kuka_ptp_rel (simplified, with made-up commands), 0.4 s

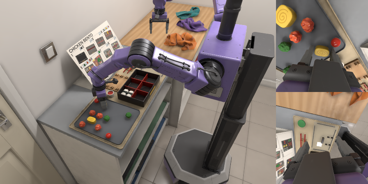R joints 159 39 25 109 110 84 -103, 464 -259 217, 0 0 -100, -93 -37 0, 94. L joints 125 20 11 81 -13 -56 63, 575 311 27, 0 -1 -100, 63 -78 1, 57. Torso joints 739. Base. Camera 34 916 850, 34 -64 -69, -90 -43 -4

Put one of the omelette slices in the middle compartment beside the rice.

L: GRIP(36.8)
